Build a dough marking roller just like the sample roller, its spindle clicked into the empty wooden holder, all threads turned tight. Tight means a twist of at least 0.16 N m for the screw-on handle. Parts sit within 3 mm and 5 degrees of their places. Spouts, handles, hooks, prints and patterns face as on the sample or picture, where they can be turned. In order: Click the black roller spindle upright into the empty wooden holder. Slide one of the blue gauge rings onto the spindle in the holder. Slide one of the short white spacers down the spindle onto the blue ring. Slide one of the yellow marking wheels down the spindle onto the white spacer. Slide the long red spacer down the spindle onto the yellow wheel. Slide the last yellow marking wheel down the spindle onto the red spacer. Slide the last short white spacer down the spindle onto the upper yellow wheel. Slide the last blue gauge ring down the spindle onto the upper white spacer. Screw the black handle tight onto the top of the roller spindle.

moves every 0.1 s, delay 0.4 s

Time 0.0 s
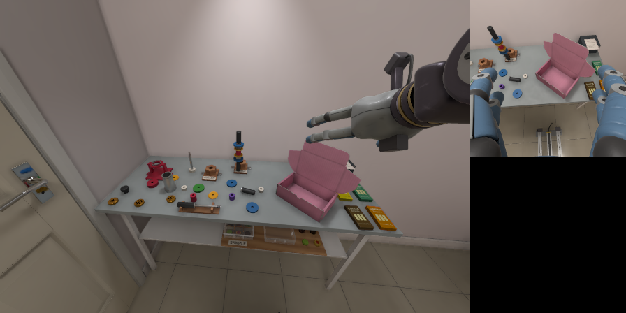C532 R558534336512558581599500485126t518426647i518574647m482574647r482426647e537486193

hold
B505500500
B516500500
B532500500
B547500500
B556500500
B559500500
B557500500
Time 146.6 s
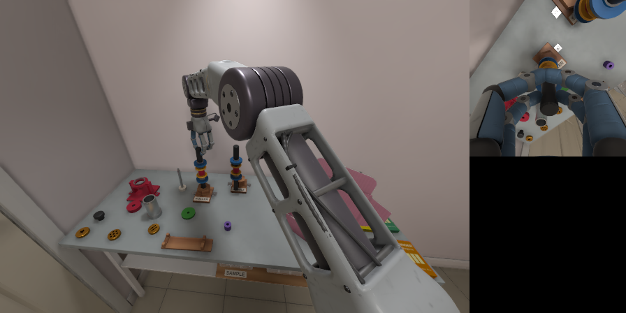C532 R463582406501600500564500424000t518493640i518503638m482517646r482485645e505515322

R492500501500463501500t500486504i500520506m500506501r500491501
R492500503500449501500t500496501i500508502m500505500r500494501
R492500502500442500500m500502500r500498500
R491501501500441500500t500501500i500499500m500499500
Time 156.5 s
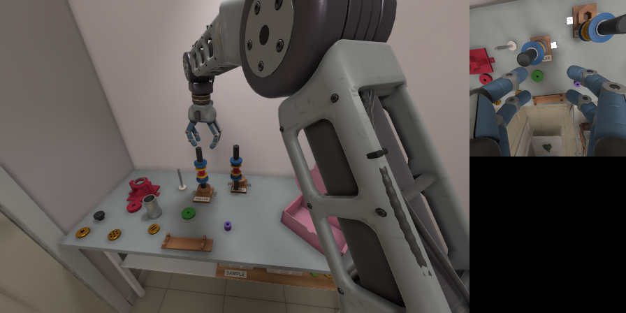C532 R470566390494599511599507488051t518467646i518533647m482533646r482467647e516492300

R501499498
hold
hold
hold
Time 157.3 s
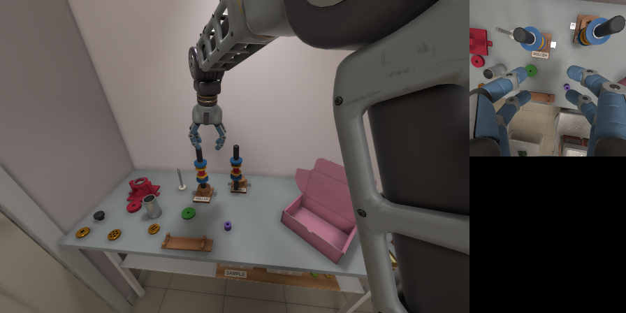C532 R473563384491598517600508505051t518467646i518533647m482533646r482467647e521485291

hold
hold
hold
hold
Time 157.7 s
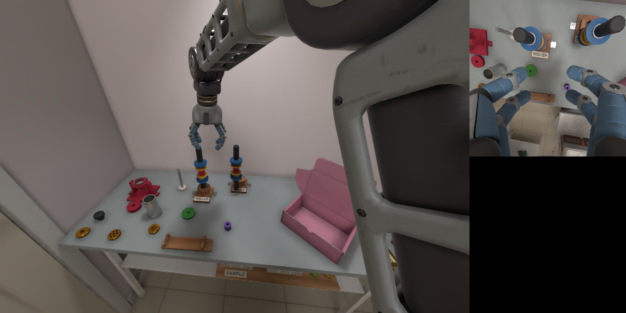C532 R473563384491598517600508505051t518467646i518533647m482533646r482467647e521485291

hold
hold
hold
hold
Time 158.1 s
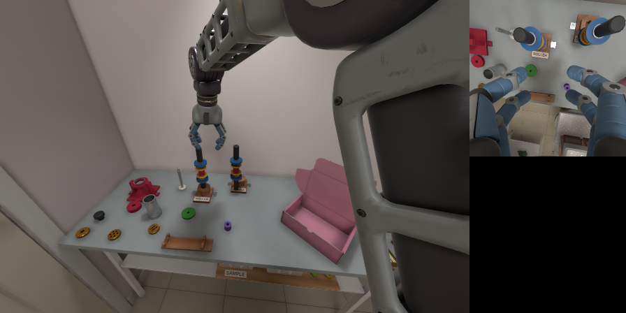C532 R473563384491598517600508505051t518467646i518533647m482533646r482467647e521485291

done
